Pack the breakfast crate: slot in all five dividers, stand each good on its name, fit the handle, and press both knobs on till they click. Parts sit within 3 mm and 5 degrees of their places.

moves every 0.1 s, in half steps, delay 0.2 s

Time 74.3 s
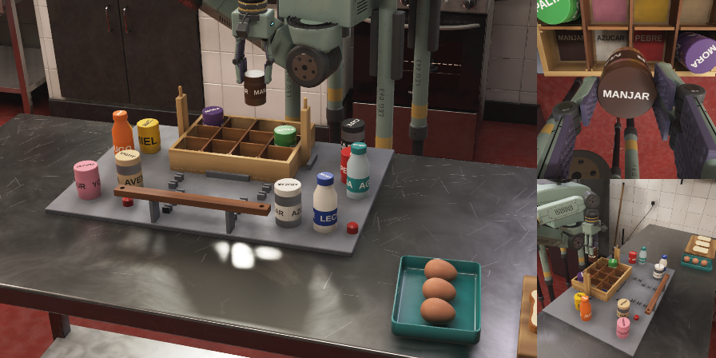C528 R484673696499600500405499531048e443641773

R570518471e498478431
R544546484e492500457
R521572492e473538464
R506586497e469552475
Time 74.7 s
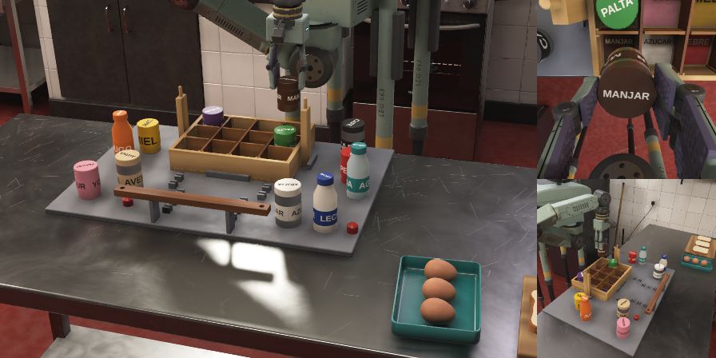C528 R502675689499600500405499531048e441635753

R502584498e478540490
R500560500
R500540500
R500520500
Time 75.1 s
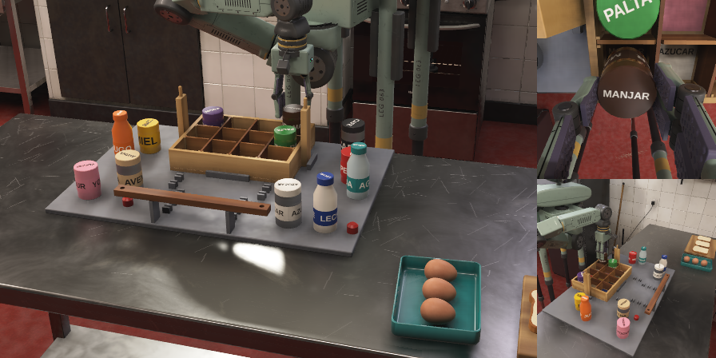C528 R503693689500600500405500531048e436643748

R500510500500500500510
R500504500500500500508
hold
hold
